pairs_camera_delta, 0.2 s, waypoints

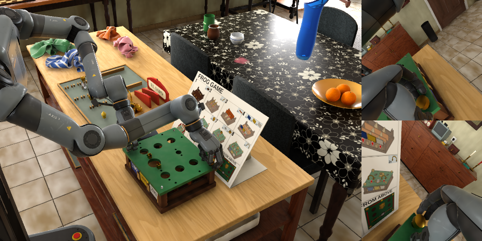R 103 143 1275, 0 82 58, 75 38 -54, 35, tips 17 21 124, 26 72 125, 6 73 125, -13 41 66. L -199 88 1352, 1 81 58, -50 -50 70, 36, tips 17 -21 123, 26 -73 124, 6 -74 124, -13 -40 66. Base. Camera 983, -1 -82 -58

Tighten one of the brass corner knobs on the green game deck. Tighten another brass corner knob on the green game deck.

R: position x=+3 y=-3 z=+4 rotation rx=+0.0 ry=-2.5 rz=-1.7 grip=+1 thumb thumb_x=+0 thumb_y=+0 thumb_z=+0 index index_x=+0 index_y=-1 index_z=+0 middle middle_x=+0 middle_y=+0 middle_z=+0 ring ring_x=+0 ring_y=+0 ring_z=+0 | L: position x=+0 y=+0 z=+0 rotation rx=+0.0 ry=+2.4 rz=+1.7 grip=+1 thumb thumb_x=+0 thumb_y=+0 thumb_z=+0 index index_x=+0 index_y=+0 index_z=+0 middle middle_x=+0 middle_y=+1 middle_z=+0 ring ring_x=+0 ring_y=+0 ring_z=+0 | base forward=+0 left=+0 turn_left=+0.0
